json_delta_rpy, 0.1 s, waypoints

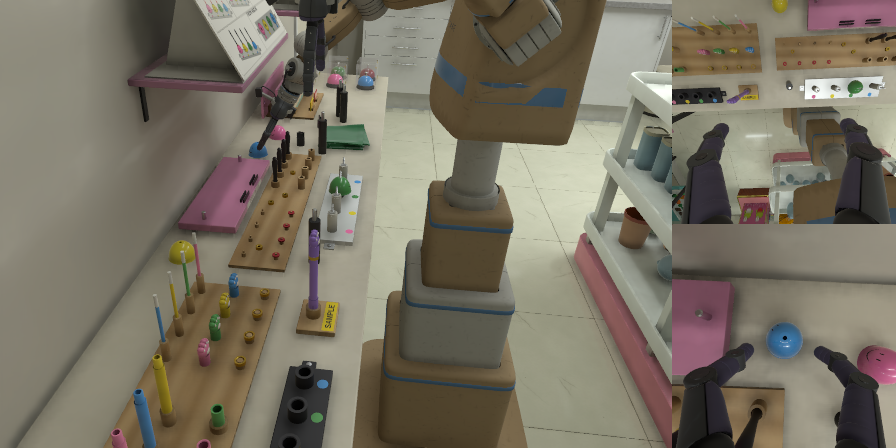R 570 -323 48, 47 1 -88, 1 -100 0, 71, tips 0 -44 146, 0 44 147. L 342 225 409, 0 0 -100, 0 -100 0, 126, tips 0 75 146, 0 -74 147. Base. Camera 209 1149 677, 8 -85 -52, -99 -11 3

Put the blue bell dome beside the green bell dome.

{"right": {"position": {"x": 15.5, "y": -0.2, "z": -27.6}, "rotation": {"roll": -0.3, "pitch": 0.2, "yaw": -0.5}, "thumb": {"thumb_x": 0.0, "thumb_y": -0.2, "thumb_z": 0.0}, "index": {"index_x": 0.0, "index_y": 0.3, "index_z": 0.0}}, "left": {"position": {"x": 0.1, "y": 0.4, "z": -0.2}, "rotation": {"roll": 0.0, "pitch": -0.1, "yaw": 0.0}}, "base": {"forward": 0.0, "left": 0.8, "turn_left": 0.0}}
